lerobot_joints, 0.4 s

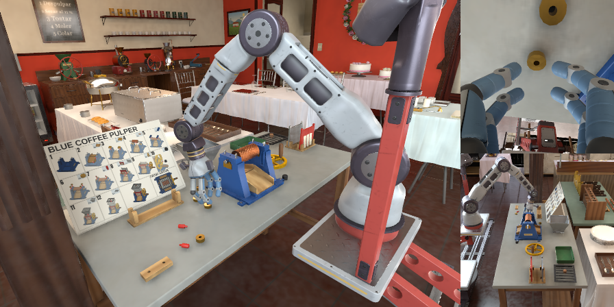R joints -21 40 103 2 52 94, 757 185 48, -25 -6 -97, 27 -96 -1, 36, tips 19 -26 146, 18 26 147, -18 26 146, -18 -26 146. Torso joints 369. Base. Camera 107 699 550, 67 -64 -38, -70 -71 -3
{"j1.pos": -21.1, "j2.pos": 39.9, "j3.pos": 103.3, "j4.pos": 2.1, "j5.pos": 51.5, "j6.pos": 93.8, "grip.pos": 28, "thumb_x.pos": 18.5, "thumb_y.pos": -26.2, "thumb_z.pos": 146.4, "index_x.pos": 18.4, "index_y.pos": 25.6, "index_z.pos": 146.7, "middle_x.pos": -18.4, "middle_y.pos": 25.5, "middle_z.pos": 146.3, "ring_x.pos": -18.4, "ring_y.pos": -26.0, "ring_z.pos": 146.4, "t1.pos": 368.9, "forward.pos": 0.0, "left.pos": 0.0, "turn_left.pos": 0.0}

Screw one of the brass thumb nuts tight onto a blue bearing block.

{"j1.pos": -21.2, "j2.pos": 42.1, "j3.pos": 104.9, "j4.pos": 2.2, "j5.pos": 47.7, "j6.pos": 93.6, "grip.pos": 29, "thumb_x.pos": 18.5, "thumb_y.pos": -26.2, "thumb_z.pos": 146.3, "index_x.pos": 18.4, "index_y.pos": 25.9, "index_z.pos": 146.8, "middle_x.pos": -18.4, "middle_y.pos": 25.8, "middle_z.pos": 146.4, "ring_x.pos": -18.4, "ring_y.pos": -25.5, "ring_z.pos": 146.4, "t1.pos": 368.9, "forward.pos": 0.0, "left.pos": 0.1, "turn_left.pos": 0.0}
